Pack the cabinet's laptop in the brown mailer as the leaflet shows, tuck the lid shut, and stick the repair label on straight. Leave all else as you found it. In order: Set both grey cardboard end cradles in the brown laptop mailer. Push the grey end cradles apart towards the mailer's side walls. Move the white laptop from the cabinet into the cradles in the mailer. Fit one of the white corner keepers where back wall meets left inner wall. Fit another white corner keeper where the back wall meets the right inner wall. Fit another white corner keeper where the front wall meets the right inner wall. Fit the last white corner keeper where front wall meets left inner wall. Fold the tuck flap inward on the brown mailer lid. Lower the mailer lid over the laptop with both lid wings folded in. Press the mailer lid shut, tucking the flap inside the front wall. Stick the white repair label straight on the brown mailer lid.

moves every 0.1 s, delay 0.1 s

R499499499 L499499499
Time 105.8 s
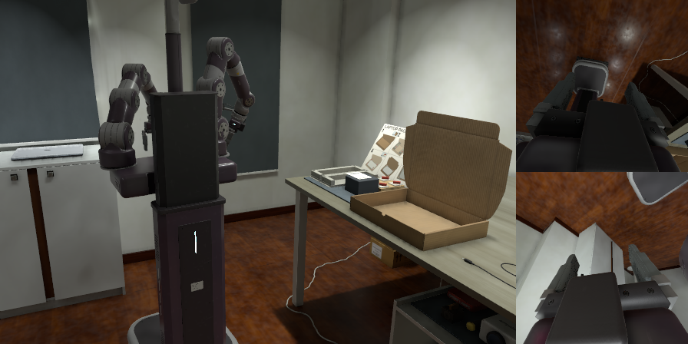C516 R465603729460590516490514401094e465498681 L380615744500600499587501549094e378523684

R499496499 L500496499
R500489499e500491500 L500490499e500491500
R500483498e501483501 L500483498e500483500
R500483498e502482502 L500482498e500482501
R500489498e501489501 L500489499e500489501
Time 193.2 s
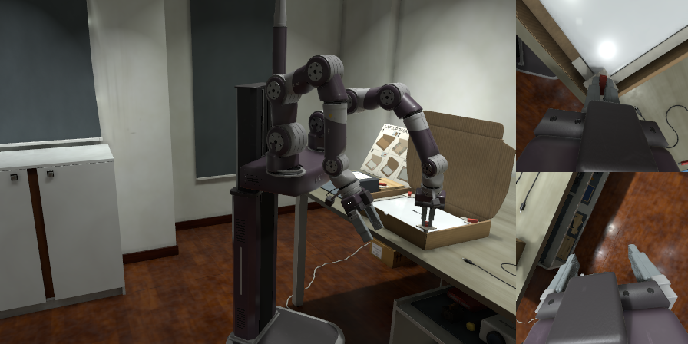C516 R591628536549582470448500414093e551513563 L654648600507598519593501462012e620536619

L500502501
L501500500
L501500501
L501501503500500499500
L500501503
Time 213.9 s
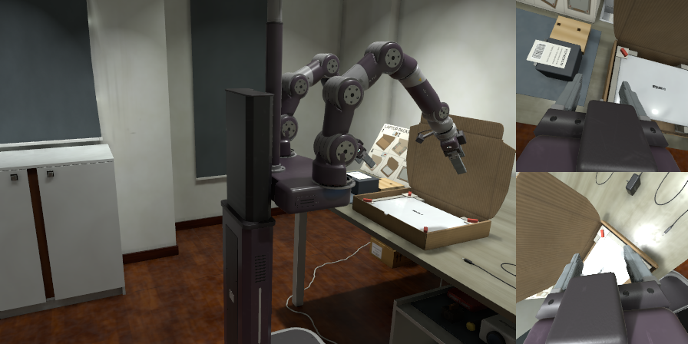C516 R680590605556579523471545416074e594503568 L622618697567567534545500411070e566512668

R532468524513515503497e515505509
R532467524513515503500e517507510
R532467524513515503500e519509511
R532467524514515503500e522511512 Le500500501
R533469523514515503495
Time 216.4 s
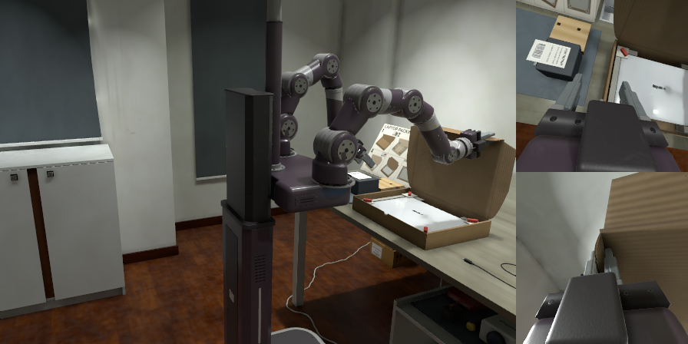C516 R714573632587475543522597512013e618537583 L622618697567567533545500411070e567512668

R495507497507500483500
R496505498502500495522
R498498498497500507500
R498491498493500516530
R498487498491501520500
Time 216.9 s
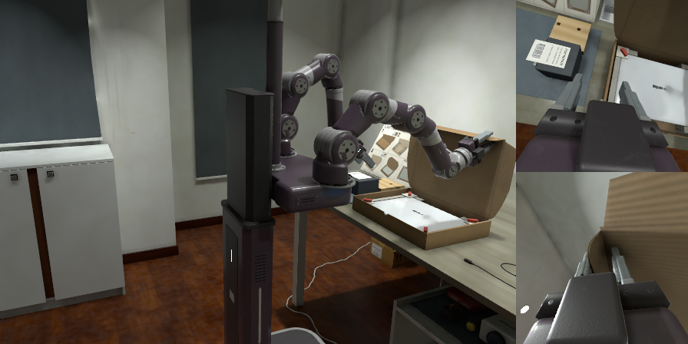C516 R713573631583463542533593517051e621549584 L622618697567567533545500411070e566512668

R496487497491500519500
R483494492494500511500
R470501486498500504500
R464504484
R466504484
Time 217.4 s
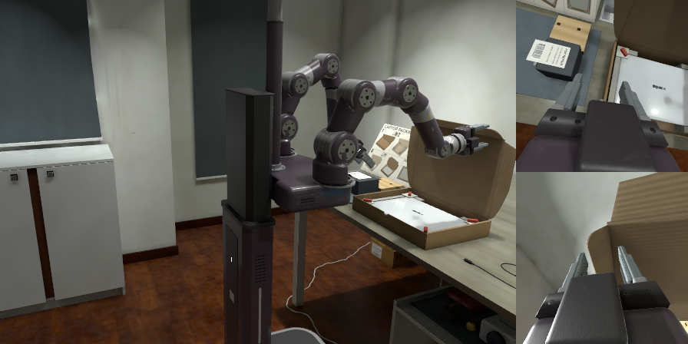C516 R705570627589487544512599506058e612529580 L622618697567567533545500411070e566512668

R479502490
R493500497
hold
hold
hold
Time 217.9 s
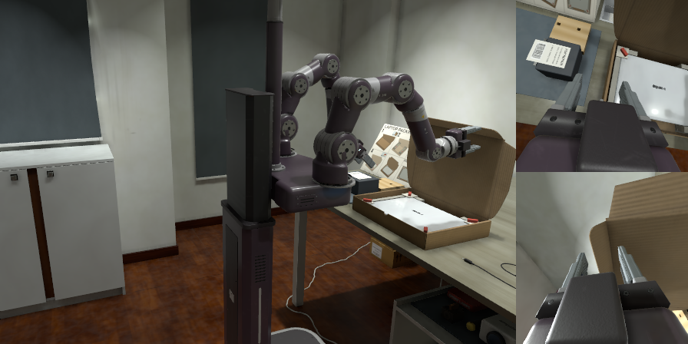C516 R698572623589486544512599506058e607526577 L622618697567567533545500411070e566512668

hold
R498498499
R497498500
hold
hold
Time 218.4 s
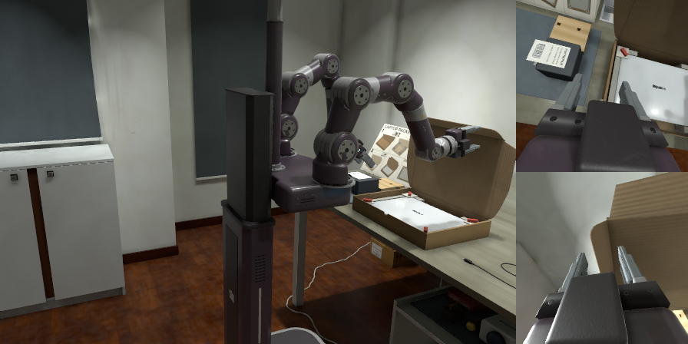C516 R697571623589486544512599506058e607525577 L622618697567567533545500411070e566512668

hold
R495502489483497497503 L516487507499507497503
R492506478466493495507 L532476515499515493504
R494507474461491493500 L536472519499518492500
R499508474461489492504 L537470520499518492500
R508508477462487490500 L537470520500518491500
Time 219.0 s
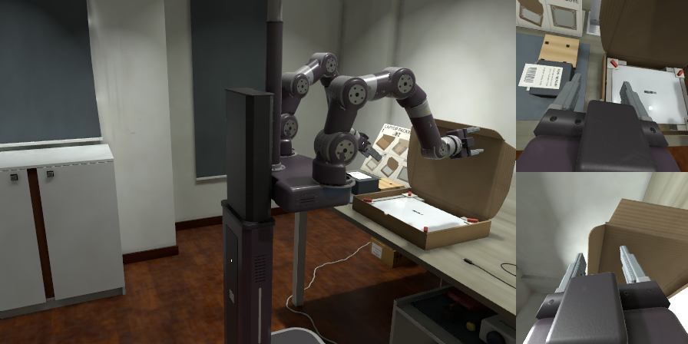C516 R696573616584498554522593470065e606521570 L633610703576561520529496404074e565512673

R517508480462484489504 L537470519500518491504
R524507485465481488500 L536471519500518491500
R527507489467479487504 L536470519501518490500
R527506492470477485500 L535470519501518489500
R528505493473475483504 L535471518501518489504
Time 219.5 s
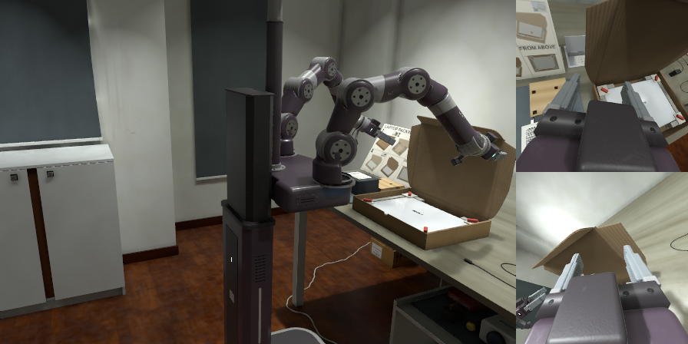C516 R706578608566521572557548433077e614522560 L653595714587548493495494400078e567517685

R529505495477474482500 L535475515502516490500
R529506499481475482500 L535481510502513491500
R524510511489484488500 L533493500501508494500
R518512525496493495500 L531504493
R515510532 L529508490500500498500
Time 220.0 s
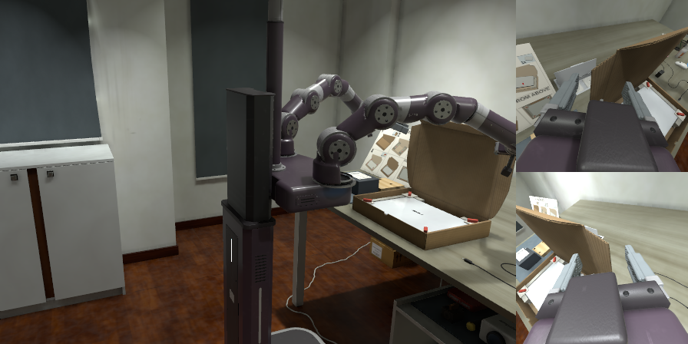C516 R722583609541535585590501456081e632539556 L673585720588536470468500405082e576534694

R512508531502502500472 L525508489500498498472
R501504519502512500500 L511504490499488498500
R489499506501522499500 L496500491499478499500
R481496498501528499477 L485498489500473500476
R481498498501530500500 L485499487500471500500
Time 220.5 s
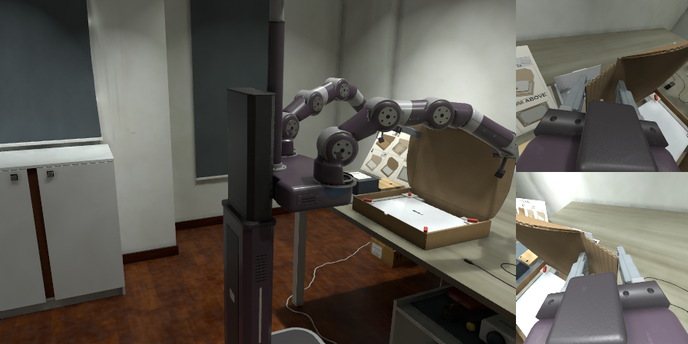C516 R726587620553534578583499444055e631540564 L683588717593533485484499401055e580533688

R483500504500529501474e466485524 L490501487500470501474e502486478
R486502506499525502500 L493504490500474502500e504485468
R491504504499520502500e485502511 L493505491500479503500e504491474
R491505504499515502500 L494505492500484503500
R493505505499509502500 L496505495499491502500
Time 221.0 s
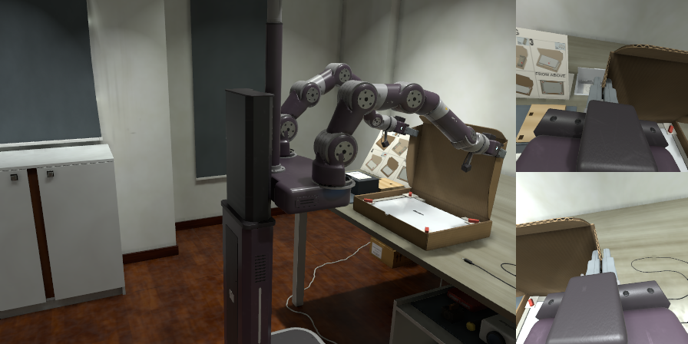C516 R719586619584532544546500411008e614532573 L677587711590533530532500405007e580521671

Re491516502 L498505498499497501497e502500497
R499504503499500501497
hold
hold
hold
